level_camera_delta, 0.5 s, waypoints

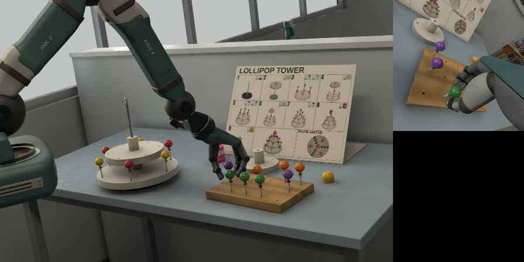R 16 519 1486, -1 100 0, 92 1 39, 29, tips 15 25 124, 21 68 125, 4 68 125. Base. Camera 598, -3 26 97, 99 13 0

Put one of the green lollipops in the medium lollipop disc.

R500500500500500500490t500505500i500494500m500493500 B500500500
